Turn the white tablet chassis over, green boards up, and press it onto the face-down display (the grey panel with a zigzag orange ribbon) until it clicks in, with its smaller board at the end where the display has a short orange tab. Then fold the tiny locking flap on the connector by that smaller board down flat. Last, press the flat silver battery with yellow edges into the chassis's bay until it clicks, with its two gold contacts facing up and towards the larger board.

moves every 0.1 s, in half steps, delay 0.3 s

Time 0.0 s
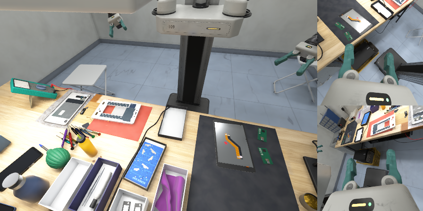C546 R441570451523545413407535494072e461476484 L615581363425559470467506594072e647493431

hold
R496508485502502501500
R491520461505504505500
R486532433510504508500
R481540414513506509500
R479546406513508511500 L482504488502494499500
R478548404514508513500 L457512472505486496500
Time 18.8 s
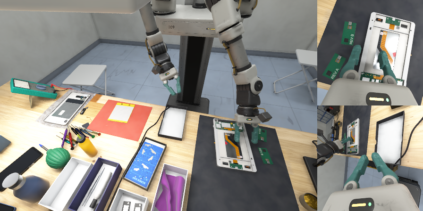C546 R514602357535561429411545495008e481495411 L572623312495576435402510519042e547523387

R551518497e565514478 L451514501503500512500
R548518495e561518481 L461524502
R548518495e562518485 L478524504
R549520497e563518489 L490522503499500502500
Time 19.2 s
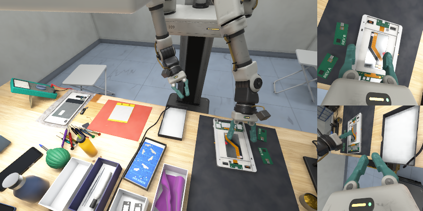C546 R525607356535562430411545495008e493498406 L563623312488577437402500519065e548519386

R549518497e564518491 L497516503
R549518497e554520494 L501512502
R548518493e551520497 L501516502
R542518495e548518500
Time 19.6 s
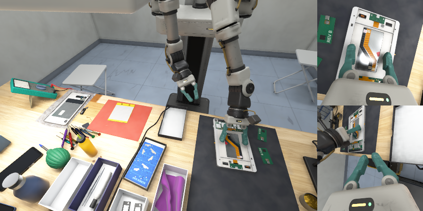C546 R534610355535562430411545495008e505502404 L562626312487576436402500519065e547523387

R536512494e542514501
R520508499 L501516502
hold
hold
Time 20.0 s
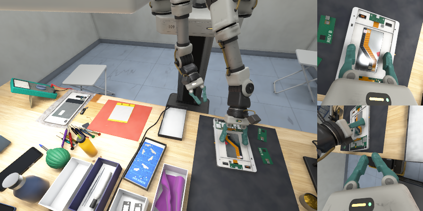C546 R542614354535562430411545495008e514505403 L562626312487576436402500519065e547524387

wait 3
R501500498
hold
R499500498
hold
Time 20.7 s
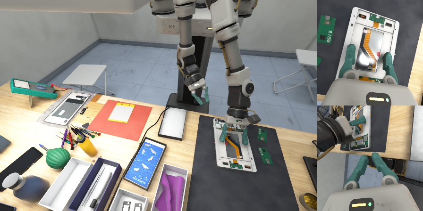C546 R543614354535562430411545495008e515506403 L562626312487576436402500519065e547524387

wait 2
R524508489 L499502498504500499490
R549518481 L500486492504500499490
R572526474499500498500e551536503 L499474473502500499490
R582528474e564544507 L501470452499500496500
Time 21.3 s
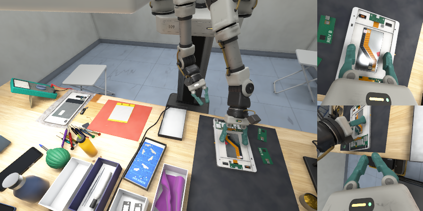C546 R543614353535562430411545495008e516506403 L562626312487576436402500519065e548523387

R581528472 L497476428498502492465
R571526470500500500500 L495488414497500490460
R552522471 L495500421498500492500
R537516475 L496508439
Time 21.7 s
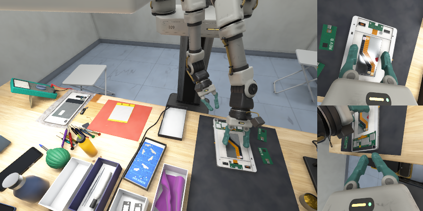C546 R559621347536561430411545495008e527515404 L561622303489577437402502520043e553521383

R520508482e521522507 L499512465498500499500
R509502489e519510509 L499510488
R503498495 L497508505
R501498496 L499508511
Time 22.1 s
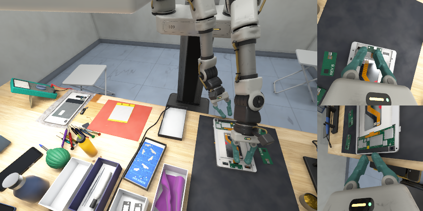C546 R568625341536562430411545495008e532521406 L561623290492577437402506520015e564526377

R498498494 L501508510
L501510512
R498500494 L502512516
R498500492 L502514516
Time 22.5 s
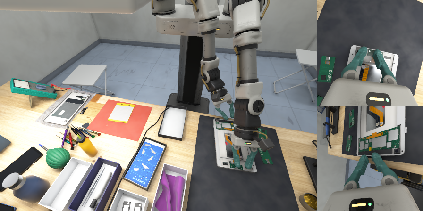C546 R568625340536562430411545495008e534522406 L561625290492576436402506519015e563528378

L501512512
hold
hold
R491486506 L502502508
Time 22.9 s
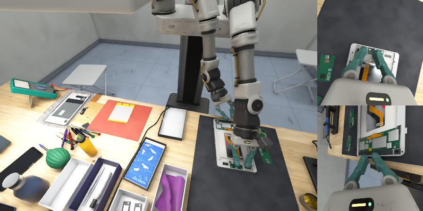C546 R568625340536562430411545495008e533522406 L561625291492575435402506519015e561529379

R482468517 L502494508
R461454525 L502482506
R440442524 L499470504
R419440522 L497464505
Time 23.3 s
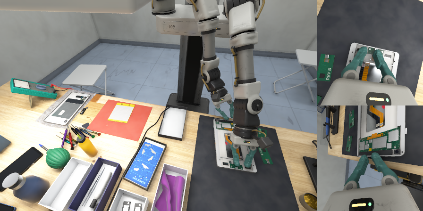C546 R567622341536562430411545495008e533519406 L561625291492576436402506519015e561528379

R405442516500500500503e437434496 L496466507
R391456511503502503500e432446496 L492468510
R389474510504504507507e439462498 L491470513
R382490509506506513500 L492470515
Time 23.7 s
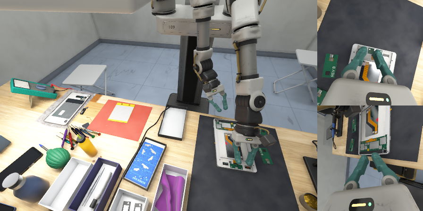C546 R555612345535562430411545495008e525505406 L561620292492576436402506520015e561522379

R380500508508506514505 L490470517
R379504506508508514500 L470476529502504501500
R377506506509508516504 L447484541505508505500
R377504506509508516500 L420494555506512509500
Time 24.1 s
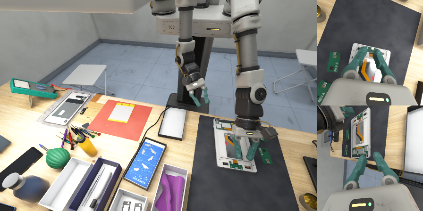C546 R530608346528567431408539499021e514499406 L559613294492576436402506520015e558516381

R380504508509508516505e452496499 L406500565509516512497
R378504508509508516500e448502498 L397502571510518514500
R379504506507508517504e448502500 L395500570510518514500
R379504506507508517500e451506501 L393502573510518514500
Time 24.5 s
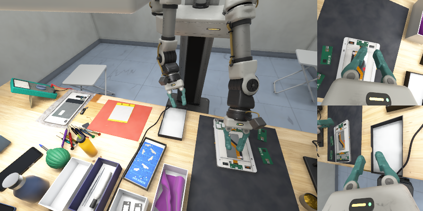C546 R509609347519572434405530506028e506497406 L548612302485578439403502525015e553511385

R382504507508508514505e452508500 L395502572510518514500
R382504507508508514500e453510502 L397502571509518512500
R382504507509508516504e453512502 L397502571509518512500
R380504508509508516500 L397502571512518513500
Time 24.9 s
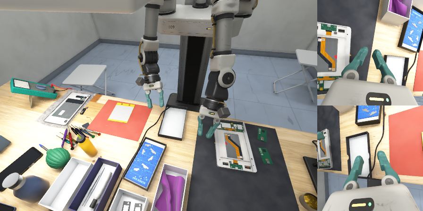C546 R481611348506578437402518513039e496498406 L524612317469580448408489538012e548507390

R384502507507508517503 L397500571512518513503
R394502506506508515500 L397502571510516514500
R415502507506506513500 L397502571510518514500
R450500505 L399500571510518514500
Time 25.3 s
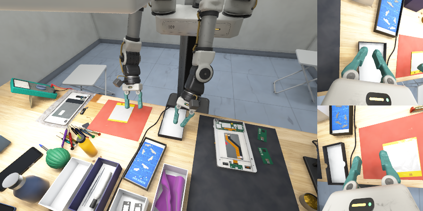C546 R460612349496581441402508518045e486500407 L506613329458580457414480547012e545506393

R482498503 L400500568510518514497e486520508
L412500563508516512500e487522506
L429500552507512511500e494522500
L459496532
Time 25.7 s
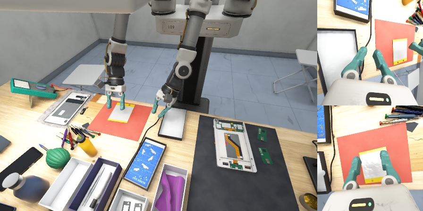C546 R446612350488582444402501521046e481503407 L485613343447579468422470555015e541509395

L487498512503504503500
hold
hold
hold
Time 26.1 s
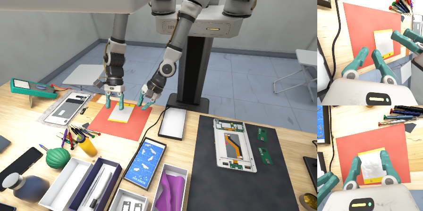C546 R445612350488582444402501521046e481503408 L472614352441577475428463559008e540511395

hold
hold
hold
hold
R505498503 L505498503
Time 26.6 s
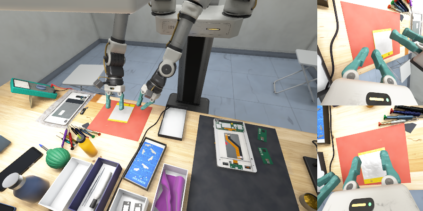C546 R446612350488582444402500521046e481503407 L473614352440576476428463559008e541511395

hold
hold
R502496501 L502498501
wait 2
R500516485 L496514499
R498534469 L487530497
R494550456 L478546494
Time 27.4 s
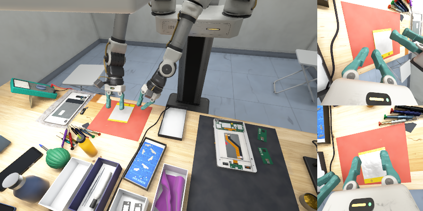C546 R446612350488582444402500521046e482502407 L473614352440576476428463559008e541511395

R492552455 L478548494498498501500
R495544466 L486540493
R497532482499502502500 L493528498
R502520493 L500518500
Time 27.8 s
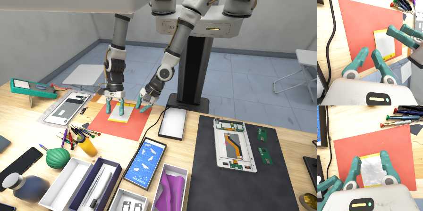C546 R445620344488582444402501521046e479513405 L469621351440577476428463559008e540521393

R503516497 L503512503500500500500
R502508499500500500500 L503506503
hold
hold
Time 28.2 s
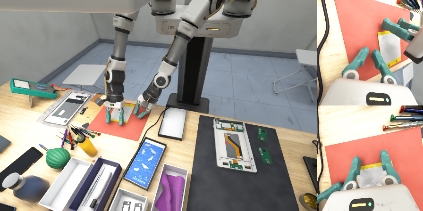C546 R444626340487582444402500522046e478520404 L468626350440576475428463559007e540527393

hold
R502502506
R504500514
R507500525
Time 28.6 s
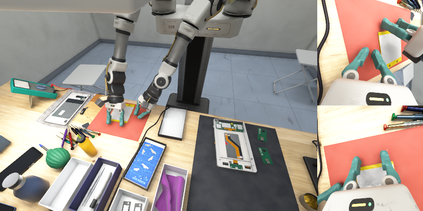C546 R444627340487582444402500522046e478520405 L468626350440576475428463559007e541527393

R509500535e510486497
R510500539
R509500539
R508500537
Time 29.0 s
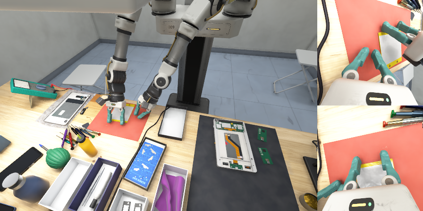C546 R445627343487582444402500522046e480518404 L468626350441576475428463559007e541527392

R510502537
R510502539
R510502537
R509502535
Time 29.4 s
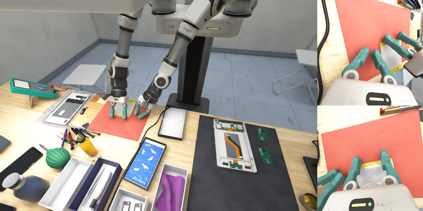C546 R446626350487582444402500522046e483515403 L468626350440576475428463559007e541527392

R508502531
R506502521
hold
hold
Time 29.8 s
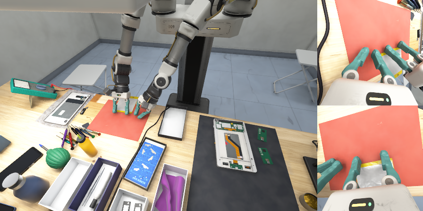C546 R448626357487582444402500522046e485514403 L468626350440576475428463559007e541527392

hold
R501490502496502495500 L503494503498502499500
R502478499493506489500 L503482503495504497500
R502464499488510487500 L505466503493504498500
R505460503485512483500 L509456504491506496505
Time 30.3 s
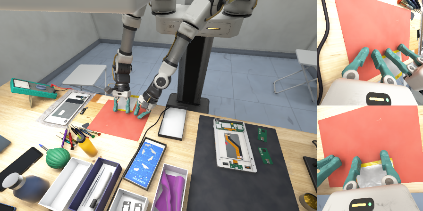C546 R448626358488582443403501522046e485513403 L468626350441576475428464559007e540527393

R507468517482514478500 L518458512488510495500
R509480533479516475497 L528464517485512492510
R510490543478516473500e458494520 L535466522483514490500
R511492547479516475495 L539466522483516490515
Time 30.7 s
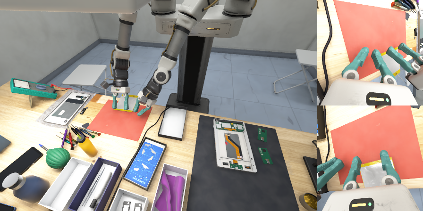C546 R449619359493576435406517530046e481508406 L470618351442576473431471566008e537518397

R511492547478518473500 L541466522480516489500
R511492547478518473500 L541468522480516489505
R511492547476516473500 L541470522480516489500
R511492549476516473496 L541470522483516490503
